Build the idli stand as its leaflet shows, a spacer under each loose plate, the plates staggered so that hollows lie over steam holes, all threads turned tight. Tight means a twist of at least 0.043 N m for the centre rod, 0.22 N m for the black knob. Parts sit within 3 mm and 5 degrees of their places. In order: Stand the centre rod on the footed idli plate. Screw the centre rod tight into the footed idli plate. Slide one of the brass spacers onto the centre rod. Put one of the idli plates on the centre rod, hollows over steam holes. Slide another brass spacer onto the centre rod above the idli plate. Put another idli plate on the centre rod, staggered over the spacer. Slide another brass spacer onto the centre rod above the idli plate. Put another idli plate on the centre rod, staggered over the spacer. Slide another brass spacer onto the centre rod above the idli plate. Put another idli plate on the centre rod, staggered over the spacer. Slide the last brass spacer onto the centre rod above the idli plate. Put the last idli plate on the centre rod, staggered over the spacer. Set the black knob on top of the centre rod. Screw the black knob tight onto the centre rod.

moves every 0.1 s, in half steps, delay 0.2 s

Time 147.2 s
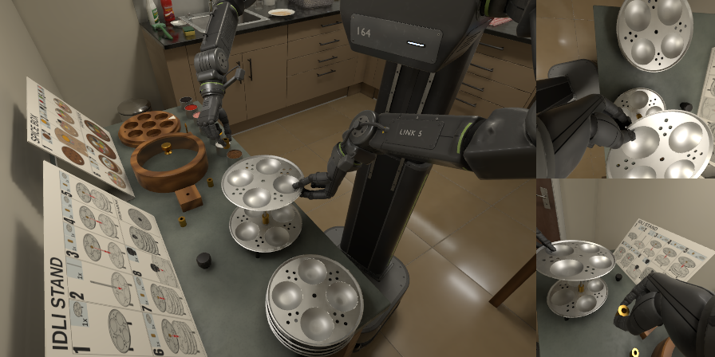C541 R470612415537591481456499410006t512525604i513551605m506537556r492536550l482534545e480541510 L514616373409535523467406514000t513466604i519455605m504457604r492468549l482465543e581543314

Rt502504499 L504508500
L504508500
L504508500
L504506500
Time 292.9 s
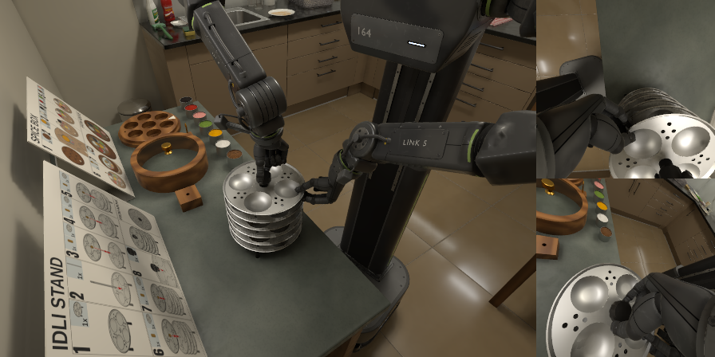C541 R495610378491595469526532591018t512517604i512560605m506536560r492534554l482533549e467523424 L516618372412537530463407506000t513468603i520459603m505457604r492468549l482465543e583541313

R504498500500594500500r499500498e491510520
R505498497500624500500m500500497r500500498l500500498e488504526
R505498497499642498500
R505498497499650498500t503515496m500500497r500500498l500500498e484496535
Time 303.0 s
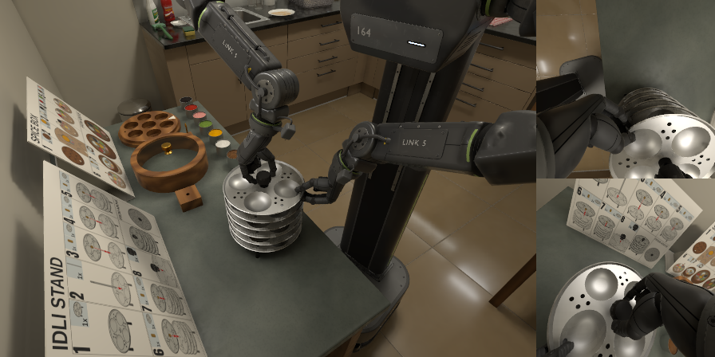C541 R495611377533594504407533487018t512519604i513561605m505538553r492536547l482535543e464523432 L516618372412537530463407506000t513468603i520458603m505457604r492468549l482465543e583541313

hold
R503498501
Rt502510498i501488497
Rt501503499i500496499
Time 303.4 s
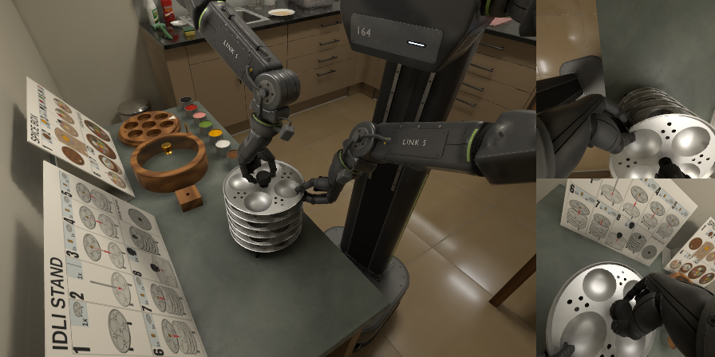C541 R495611377532595503406532490018t513519604i513561605m505538553r492536547l482535543e464523431 L516618372412537530463407506000t513468603i520458603m505457604r492468549l482465543e583541313

Rt500499500i500501500
Rt500499500i500501500
Rt500498500i500502500
Rt500498500i500502500
Rt500496500i500503500
Rm500500501r500500501l500500501
Rm500499505r500500503l500499503
Rr500499503
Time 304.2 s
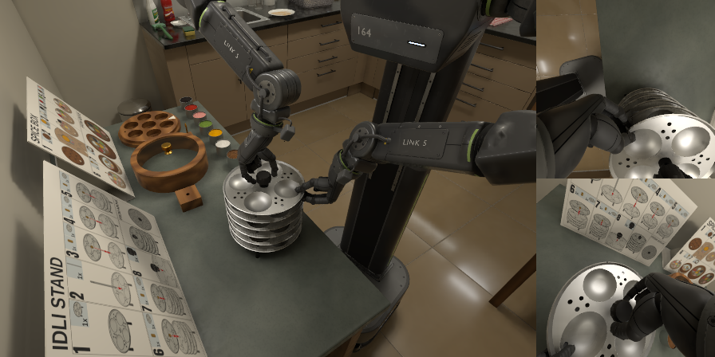C541 R495610377532595503406532490024t512515604i513565605m505538553r492536547l482535543e464523431 L516618372412537530463407506000t513468603i520459603m505457604r492468549l482465543e583541313

R501498502500496500500m500500505r500498505l501498504
R503498501500472500500m500500505r500499504l500500503e500486500
R503496498500440500500r500499504
R505496497500404500500m500500503r500500502l500500501
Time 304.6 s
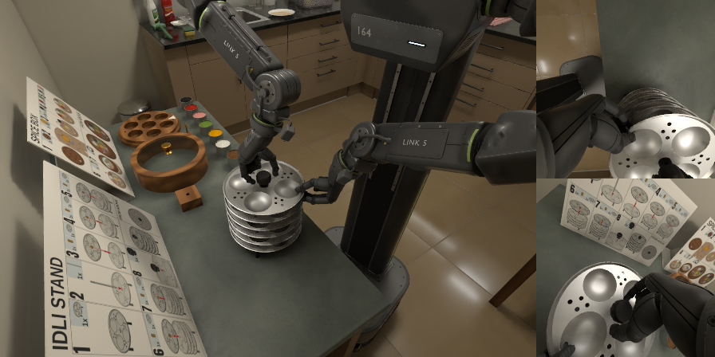C541 R495610377532595504406532490026t512513604i513566605m505537558r492534551l482534546e464523431 L516618372412537530463407506000t513468603i520459603m505457604r492468549l482465543e583541313

R505498497500376500500r500500502l500500501e487492533
R505498497500358500500l501499502e486498539
R506498499498348501500e488500538
R506498499497346499500e490506534
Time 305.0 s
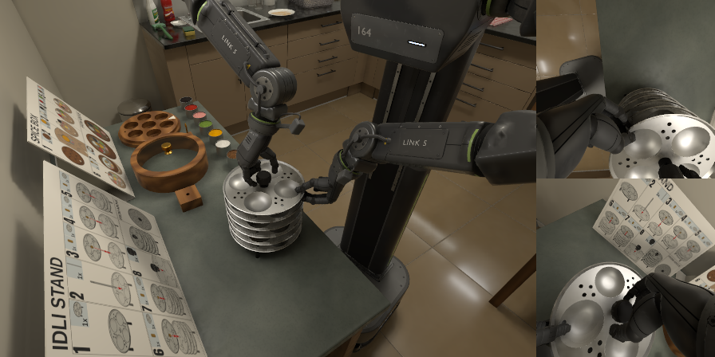C541 R495610377528594517419533452026t512513604i513566605m505537562r492534555l482534548e464520432 L516618372412537530463407506000t513468603i520459603m505457604r492468549l482465543e583541313

R506498499497346499500e491504528
R507498500497346499500e496510516
R508498502497346499500
R508498502497344499500
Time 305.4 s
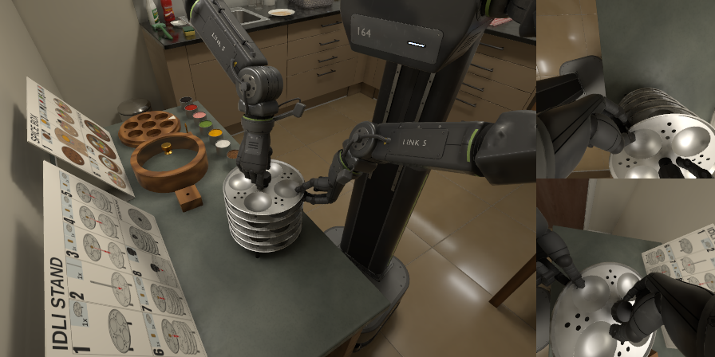C541 R495610377506594533482534408026t512513604i513566605m505537562r492534556l482533550e462521438 L516618372412537530463407506000t513468603i520458603m505457604r492468549l482465543e583541313

R507498503497344499500
R507498503499344498500
R506498506499344498500
R506498506499344498500e510528470
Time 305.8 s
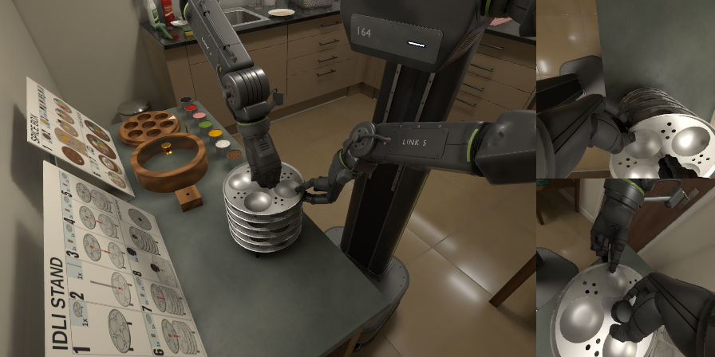C541 R495610377479594527557534425026t512513604i513566605m505537562r492534556l482533550e462520437 L516618372412537530463407506000t513468603i520459603m505457604r492468549l482465543e583541313

R505500509499344498500e511520468
R502498508499344498500e513514464
R502500508500344500500e516510460
R500498507500344500500e519492454
